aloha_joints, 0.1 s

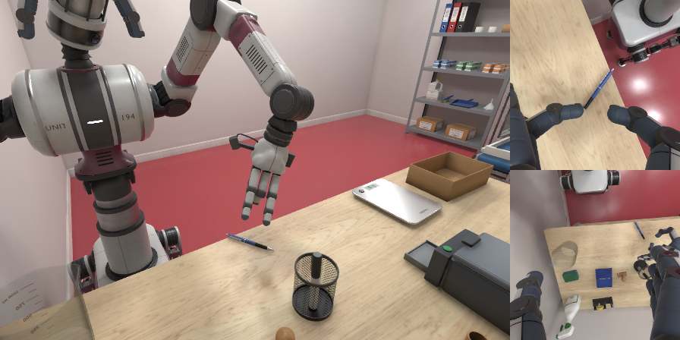R joints 157 -9 48 41 -16 -113 -49, 460 16 503, 0 0 -100, 0 100 0, 126, tips 0 -75 145, 23 74 147, 0 74 147, -23 74 147. L joints 146 11 -6 90 14 -64 -46, 529 271 147, -15 -34 -93, -89 45 -2, 26, tips 0 23 129, 23 -98 133, 0 -20 131, -23 -100 132. Torso joints 217. Camera 1011 -12 495, -76 47 -45, 52 85 -1
[2.542, 0.194, -0.105, 1.568, 0.248, -1.115, -0.801, 0.20, 0.000, 0.023, 0.129, 0.023, -0.098, 0.133, 0.000, -0.020, 0.131, -0.023, -0.100, 0.132, 2.739, -0.165, 0.842, 0.717, -0.274, -1.966, -0.853, 1.00, 0.000, -0.075, 0.145, 0.023, 0.074, 0.147, 0.000, 0.074, 0.147, -0.023, 0.074, 0.147, 0.217]

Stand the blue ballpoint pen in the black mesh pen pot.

[2.595, 0.101, -0.057, 1.795, 0.144, -0.858, -0.932, 0.20, 0.000, 0.023, 0.129, 0.023, -0.102, 0.129, 0.000, -0.021, 0.131, -0.023, -0.103, 0.128, 2.738, -0.166, 0.842, 0.715, -0.275, -1.965, -0.853, 1.00, 0.000, -0.075, 0.145, 0.023, 0.074, 0.147, 0.000, 0.074, 0.147, -0.023, 0.074, 0.147, 0.217]
